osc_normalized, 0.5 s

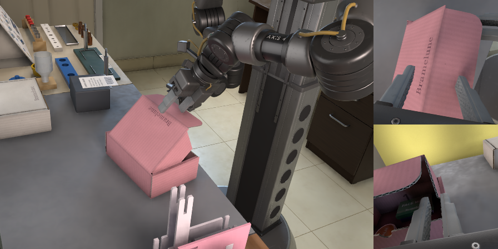R 354 -90 109, 98 -3 -17, -4 -100 -5, 15. L 394 26 180, 22 -47 -85, -97 1 -26, 58. Base. Camera 960 671 668, -59 -61 -53, -76 64 10

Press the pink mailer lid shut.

[0.012, -0.273, 0.081, 0.053, 0.370, 0.329, 0.45, 0.000, 0.000, 0.000, 0.000, 0.000, 0.000, -0.06, 0.000, 0.000, 0.000]
